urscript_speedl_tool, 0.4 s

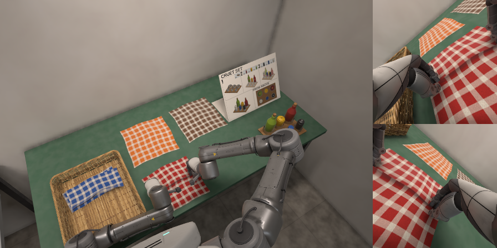R 18 1149 592, 1 100 0, -50 1 87, 7, tips 16 38 135, 25 61 135, 6 62 135, -12 60 132. L -161 1149 491, -1 100 0, 50 0 -87, 3, tips 17 -42 133, 25 -60 135, 6 -61 135, -11 -60 132. Base. Camera 1165, -1 78 63, 100 1 0

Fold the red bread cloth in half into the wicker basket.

speedl(in_tool([-0.001, 0.003, 0.000, -0.02, 0.01, 0.01]), a=5) # right
rq_move(255) # right
set_thumb([-0.002, -0.006, -0.001]) # right
set_index([0.000, -0.012, 0.000]) # right
set_middle([0.000, -0.016, 0.000]) # right
set_ring([0.000, -0.011, -0.002]) # right
speedl(in_tool([0.000, -0.004, -0.001, 0.03, 0.01, 0.00]), a=5) # left
rq_move(255) # left
set_thumb([0.002, -0.014, -0.006]) # left
set_index([-0.002, 0.012, -0.003]) # left
set_middle([0.000, 0.005, 0.000]) # left
set_ring([0.000, 0.003, 0.000]) # left
set_base([0.000, 0.000, 0.000])
